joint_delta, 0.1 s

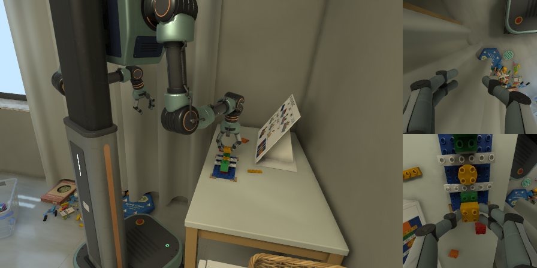R joints -8 8 104 12 -89 -118, 396 -258 69, 11 8 -99, -50 86 1, 25, tips 0 -21 145, 12 21 146, -12 22 147. L joints -30 8 130 0 -80 -1, 333 277 134, 34 9 -94, -94 13 -33, 43, tips 0 31 145, 12 -30 147, -12 -30 147. Torso joints 790. Base. Camera -461 -802 569, 71 58 -40, 66 -75 6

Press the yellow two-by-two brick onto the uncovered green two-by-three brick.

R499506499507502501486t500525489i500480492m500480493 L500499500500500500500t500500500i500500500m500500500 B500500500
